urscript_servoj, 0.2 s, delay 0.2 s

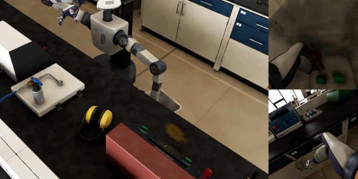R joints 129 44 -60 136 -94 100 -27, 369 -75 858, 51 69 -52, 79 -61 -3, 96, tips 15 -12 123, 21 106 124, 4 106 125, -13 107 122, -28 104 102. L joints 30 84 -109 79 -74 50 4, 50 603 142, -2 6 -100, 95 31 0, 33, tips 11 -21 124, 22 -68 125, 4 -71 126, -14 -67 122, -28 -88 110. Torso joints 196. Camera 1430 1414 1939, -56 -44 -70, -66 75 6
servoj([2.2481, 0.7722, -1.0531, 2.3658, -1.6381, 1.7445, -0.4794]) # right
rq_move(0) # right
set_thumb([0.015, -0.012, 0.123]) # right
set_index([0.021, 0.106, 0.124]) # right
set_middle([0.004, 0.106, 0.125]) # right
set_ring([-0.013, 0.107, 0.122]) # right
set_little([-0.028, 0.104, 0.102]) # right
servoj([0.5317, 1.4677, -1.8998, 1.3865, -1.2841, 0.8684, 0.0628]) # left
rq_move(167) # left
set_thumb([0.011, -0.021, 0.124]) # left
set_index([0.022, -0.068, 0.125]) # left
set_middle([0.004, -0.071, 0.126]) # left
set_ring([-0.014, -0.067, 0.122]) # left
set_little([-0.028, -0.088, 0.110]) # left
set_torso([0.196])

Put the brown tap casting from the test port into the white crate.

servoj([0.4669, 1.2378, -1.9683, 1.1103, -1.0973, 0.7921, -0.0572]) # left
rq_move(208) # left
set_thumb([0.011, -0.037, 0.121]) # left
set_index([0.021, -0.061, 0.123]) # left
set_middle([0.005, -0.065, 0.124]) # left
set_ring([-0.014, -0.066, 0.121]) # left
set_little([-0.028, -0.089, 0.109]) # left
